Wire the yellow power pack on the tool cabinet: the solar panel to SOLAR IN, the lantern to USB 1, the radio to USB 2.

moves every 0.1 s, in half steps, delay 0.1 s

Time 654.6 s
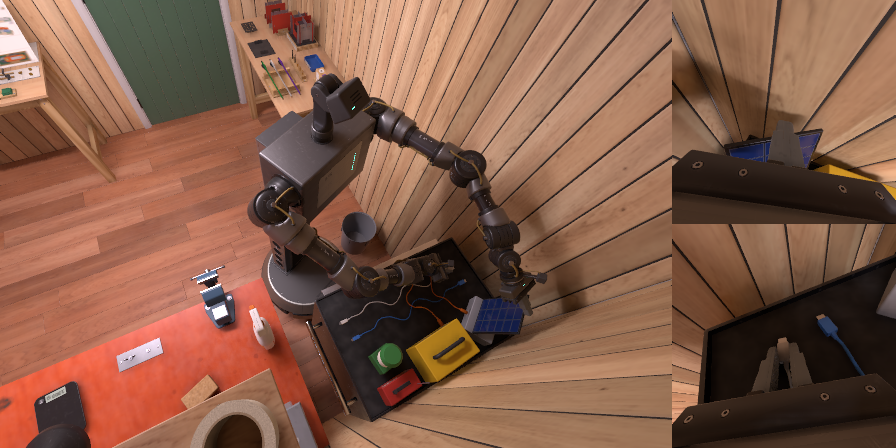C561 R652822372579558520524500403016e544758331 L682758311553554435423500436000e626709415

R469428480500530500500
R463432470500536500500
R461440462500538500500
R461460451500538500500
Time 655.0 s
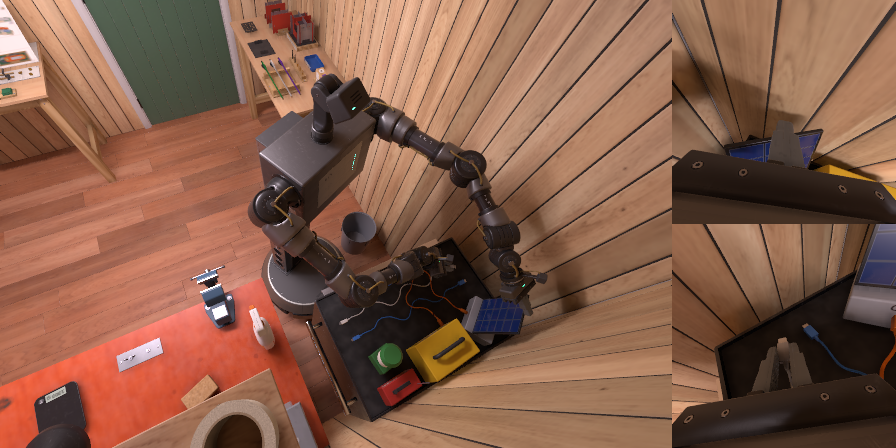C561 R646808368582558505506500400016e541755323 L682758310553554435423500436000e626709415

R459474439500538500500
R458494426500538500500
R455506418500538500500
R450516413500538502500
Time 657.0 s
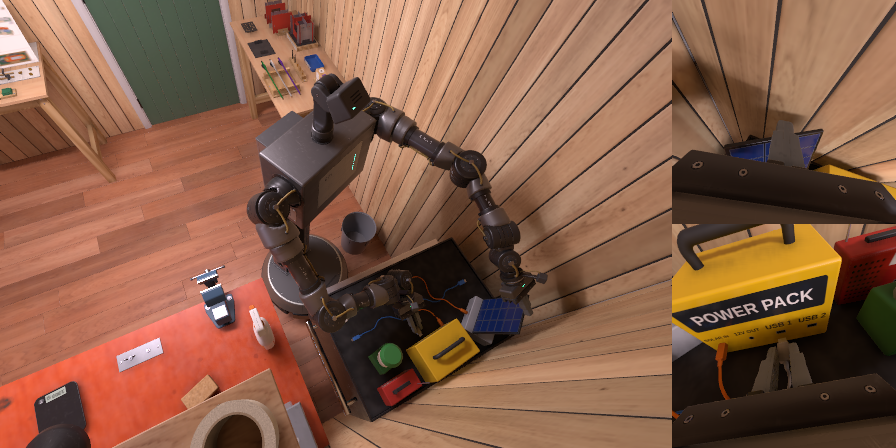C561 R607816306542558430414500448016e518767309 L682758310553554435423500436000e626709415

R505500495500502500500
R509498487
R509498485
R507500487
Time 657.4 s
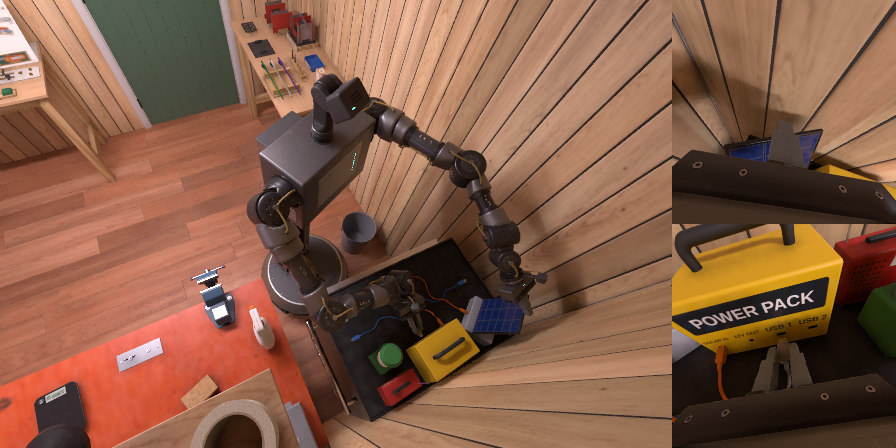C561 R608816305542558430414500449016e518767309 L682758310553554435423500436000e626709415

R507500485
R509498484
R512498480
R513498476
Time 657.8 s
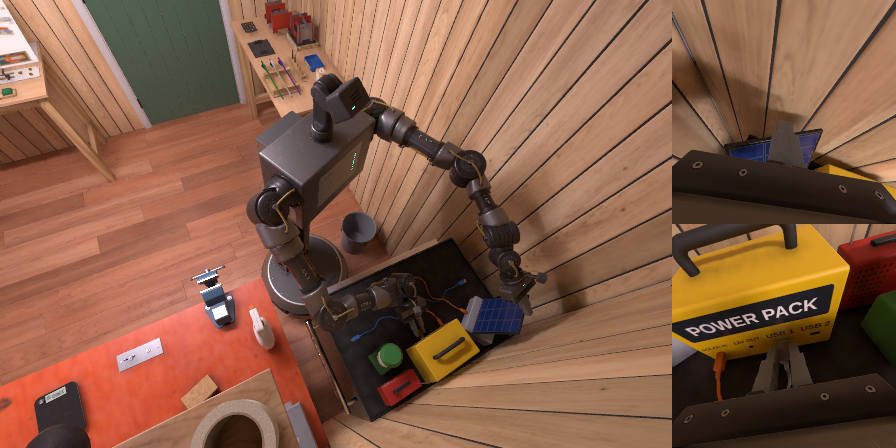C561 R609816303542558430414500449016e519767309 L682758311553554435423500436000e626709415

hold
hold
R501498494
R498498502
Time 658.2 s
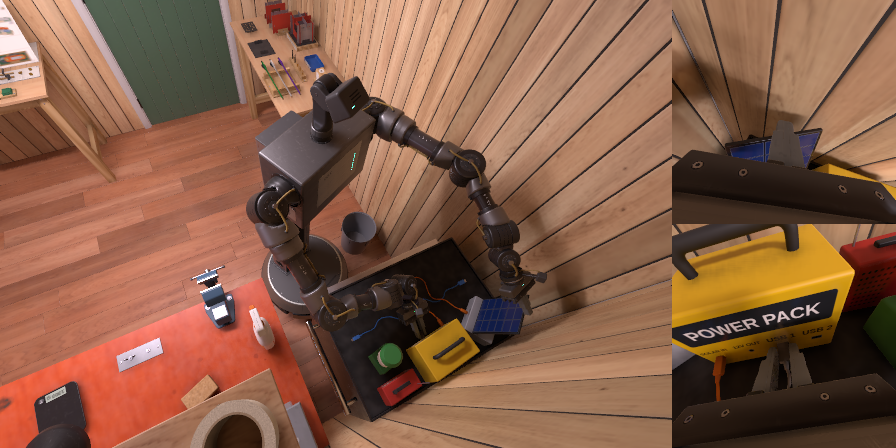C561 R610816302541559431414500449016e519767309 L682758311553554435423500436000e626709415

R495498503
hold
hold
hold
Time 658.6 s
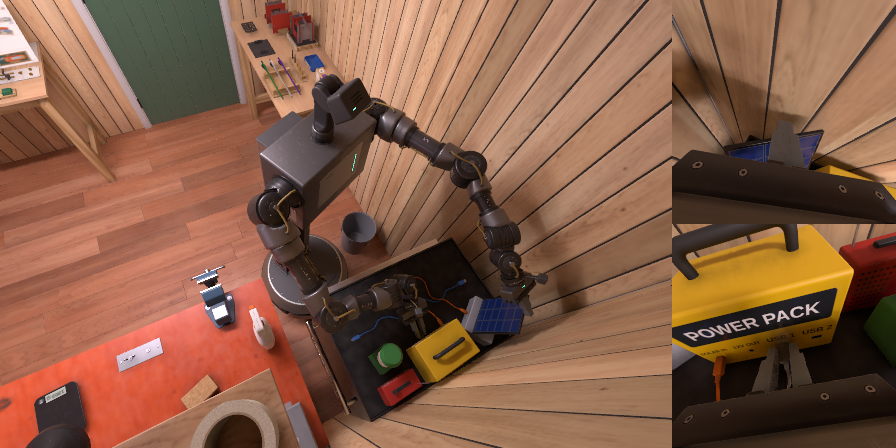C561 R610816302542558430414500449016e519766309 L682759310553554435423500436000e627709415

hold
R497498504500502500512
hold
hold
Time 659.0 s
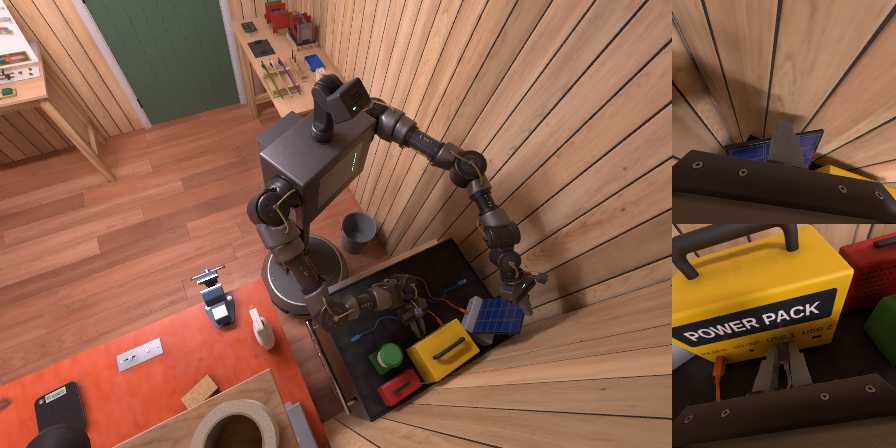C561 R610816302542558430414500449017e519766309 L682758310553554435423500436000e626709415

hold
R497488504500498500500
R494466511500496500500
R485440513498488500500
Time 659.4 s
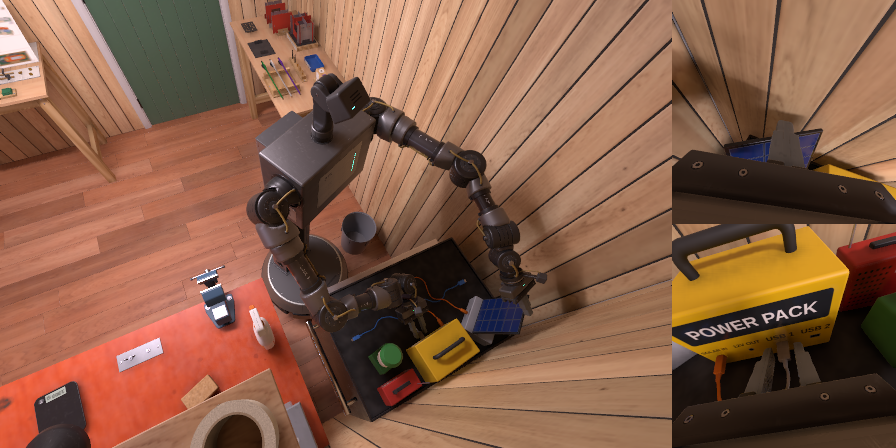C561 R609815302542558430414500449028e518766309 L682758310553554435423500436000e626709415

R473418511495476497500
R461410502493468495500
R453410499491462492500
R450416494491460492540
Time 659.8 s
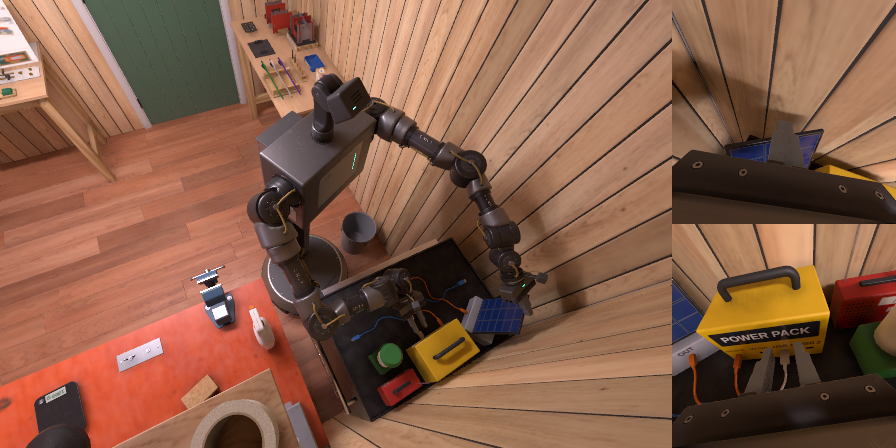C561 R605800305553555435422500437028e509765301 L682758311553554435423500436000e626709415

R447422491491462492540e404460442
R440428486493462493540e389458443
R429436478495460493540e372444446
R420448464498462498526e362430448
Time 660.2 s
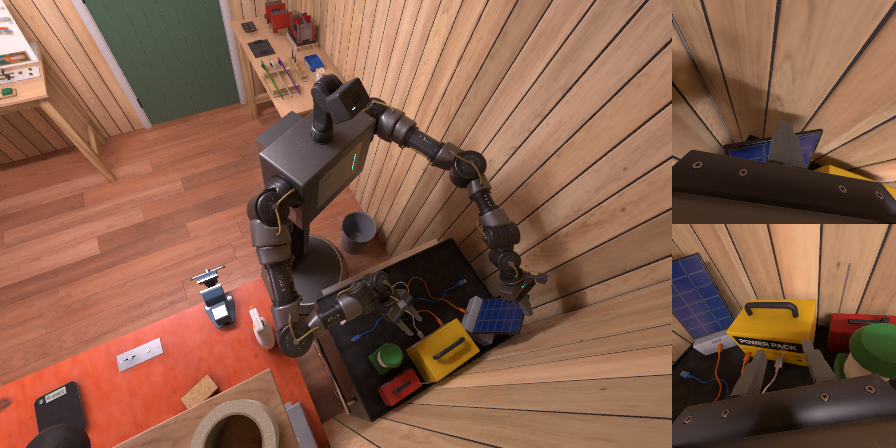C561 R593784303572548449442500418058e490757289 L682758310553554435423500436000e626709415

R412468452502466502500
R412492442503468507500
R415516436504472509500
R427540438504474509500
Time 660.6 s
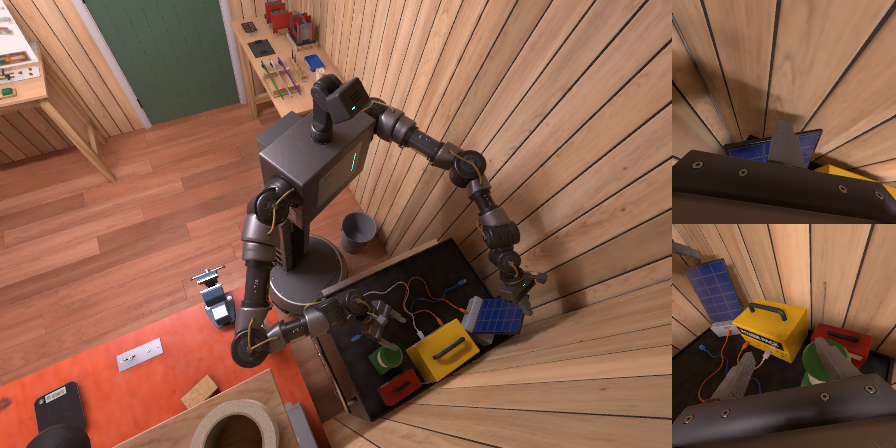C561 R576777294582548469465499407084e461743281 L682758310553554435423500436000e626709415

R441564449502472509500
R462568466501474504500
R483558482500482502500
R497538493500490500500
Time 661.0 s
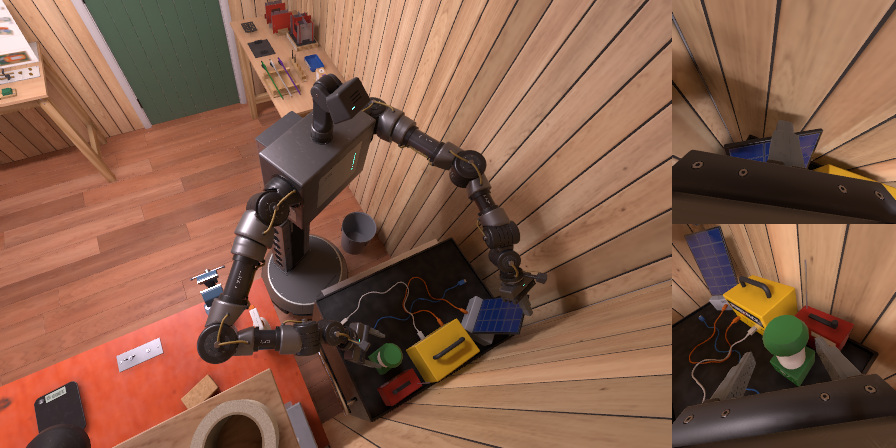C561 R564788283583553486483500401084e444739283 L682758310553554435423500436000e626709415

hold
hold
R500500502
hold
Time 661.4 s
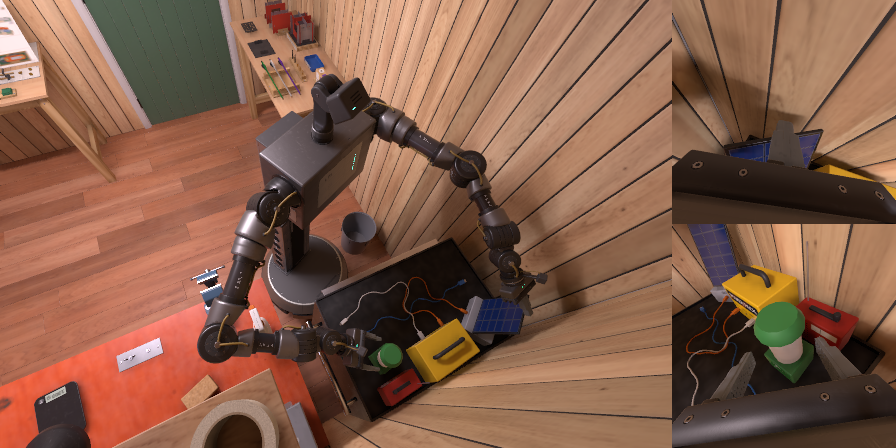C561 R563792282584553489488500401084e443740284 L682758310553554435423500436000e626709415

R502502500
R515510497
R529522496
R546532495
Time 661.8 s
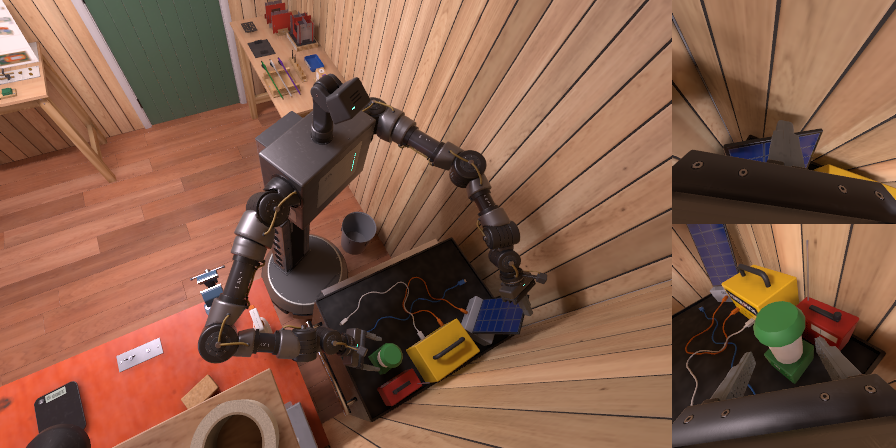C561 R564793282584553489487500401084e444741284 L682758310553554435423500436000e626709415

R552538494
R548534495
R533524496e537514499
R515512497
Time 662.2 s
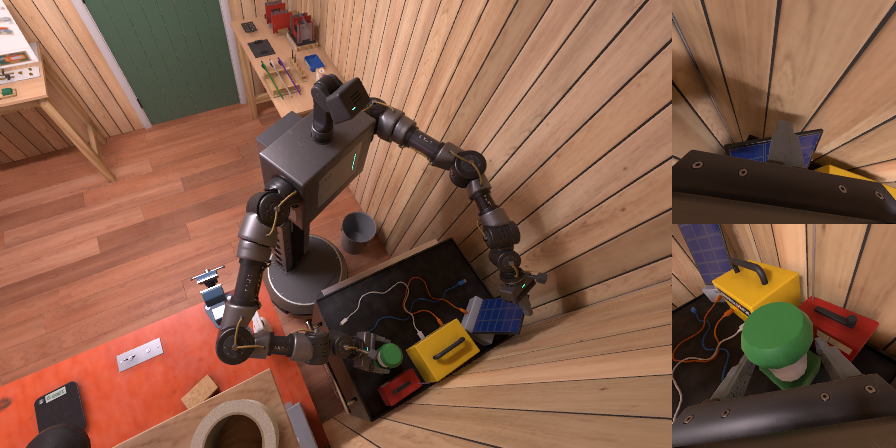C561 R574800281584553490488500401084e454748284 L682758310553554435423500436000e626709415

R504502499500500500500
hold
R500498502500500500460
R500500502500500500460
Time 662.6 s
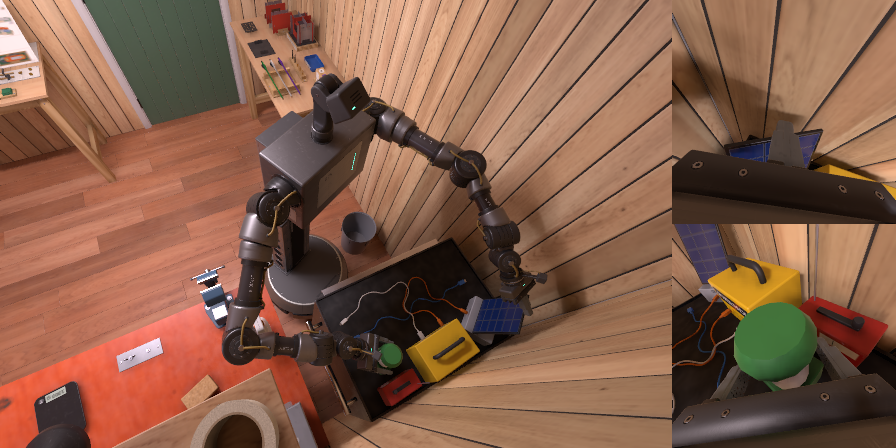C561 R576802280584554489488500401084e457748284 L682758310553554435423500436000e626709415

R500500500500500500460
R500500500500500500460
R500500500500500500460
R500500500500500500490
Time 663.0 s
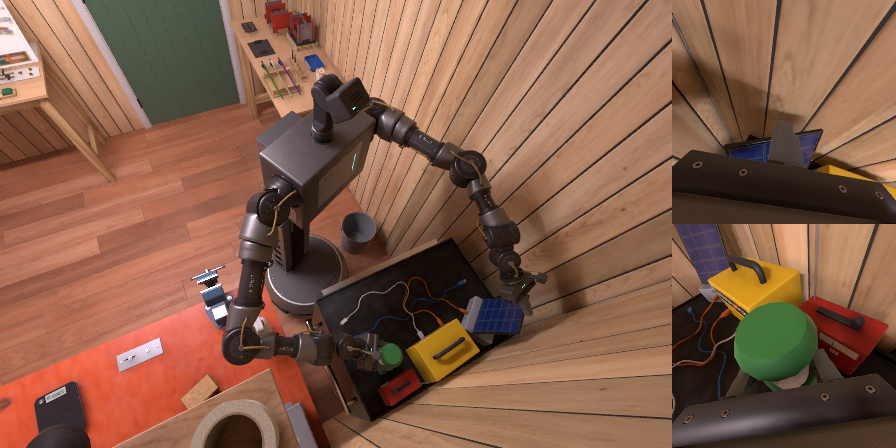C561 R576802280584554490488500401058e457748284 L682758310553554435423500436000e626709415

R500498502500500500490
R499488506500500500490
R500476512
R505462527
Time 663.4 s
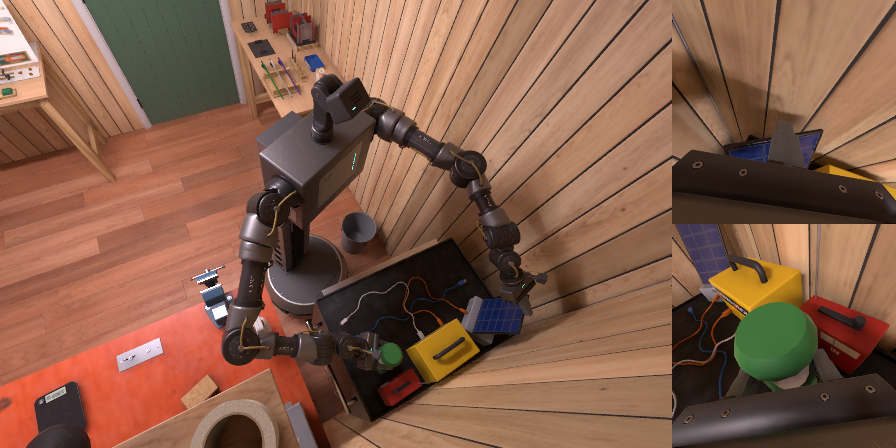C561 R576801281584554490488500401058e457748284 L682759310553554435423500436000e626709415

R509458549
R519452569500498500500
R531452580
R546460585
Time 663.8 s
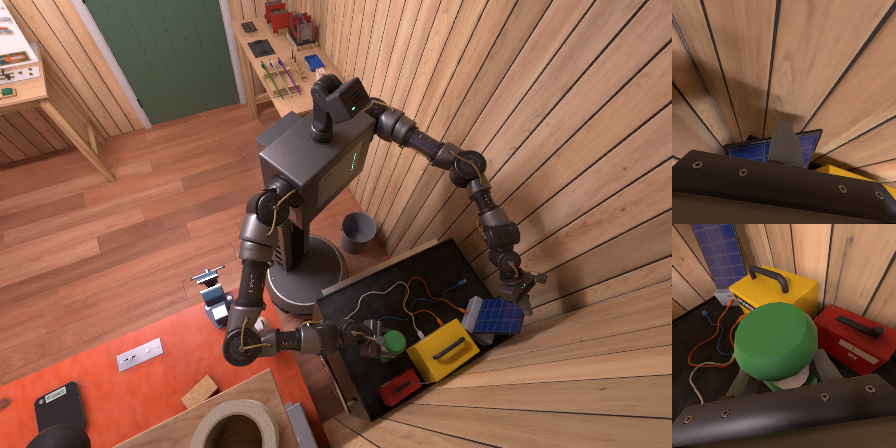C561 R579793292583554490488500401058e458746283 L682758310553554435423500436000e626709415

R560470589500498498500
R570480587
R575488584
R578494581e606520521
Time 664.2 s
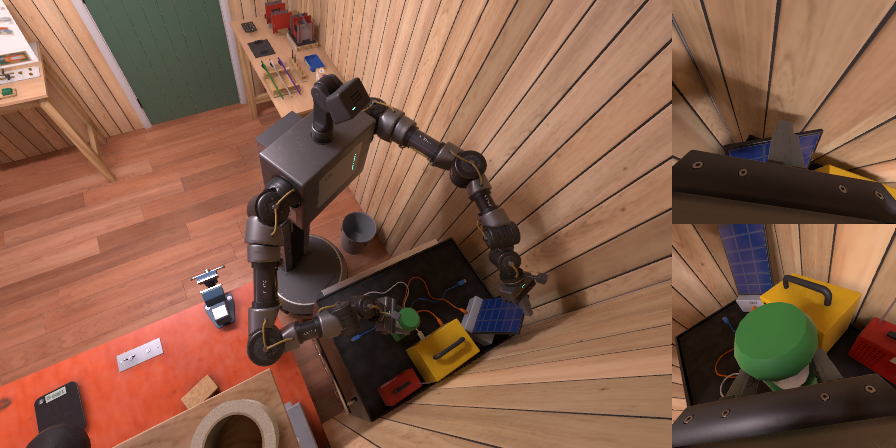C561 R592788310584554491489500401058e474750283 L682758310553554435423500436000e626709415

R580496581e607516527
R580494581500498500500
R577494583500496500500
R573492584500494500500
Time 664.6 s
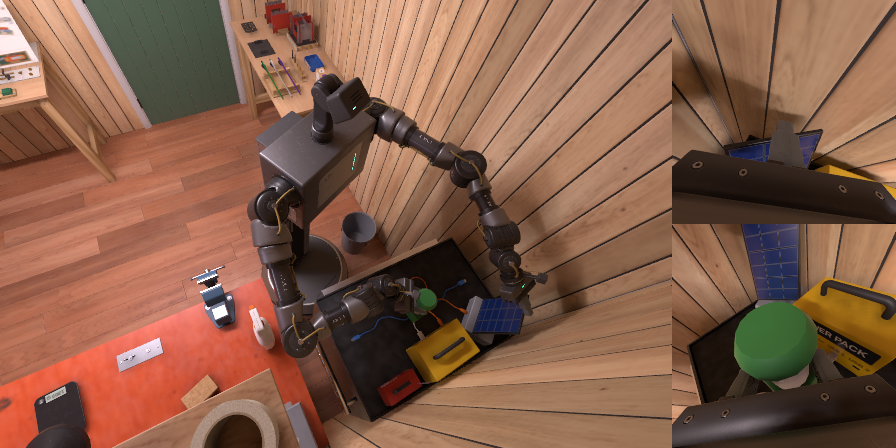C561 R609788326584554491490500401058e496754289 L682758310553554435423500436000e626708415

R572488590500494498500
R567484591500492498500
R563484592500490500500
R565492593500488500500
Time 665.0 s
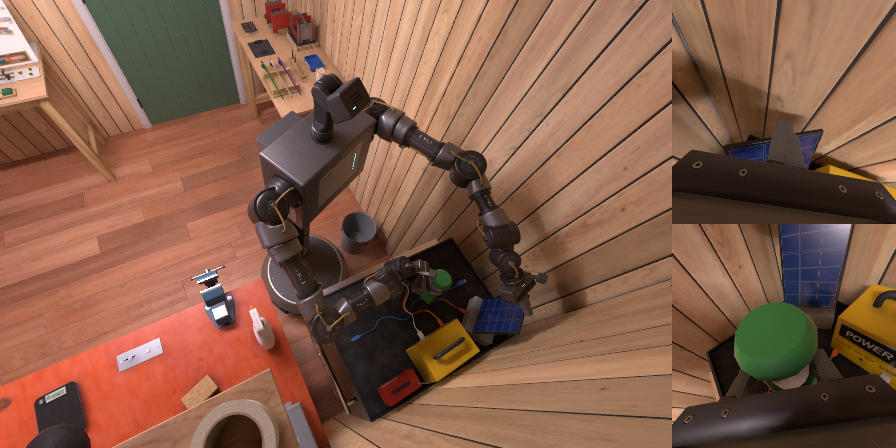C561 R624786345584554496495500400058e515756299 L682758310553554435423500436000e626708414

R568504587500488500500
R573516582500490498500
R573526576500494498500
R572536569500494500500
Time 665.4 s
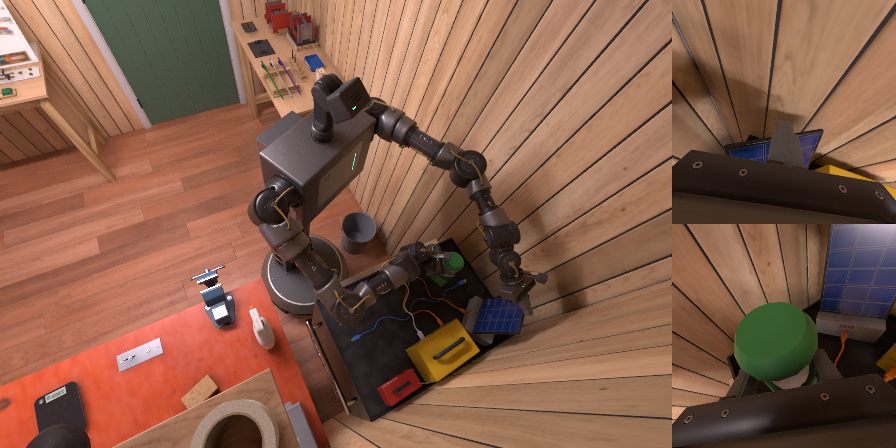C561 R639788362584554502502500400058e531756312 L682758310553554435423500436000e626708415

R569538563500494500500
R561534553
R551530543498498500500
R538524532500498500500
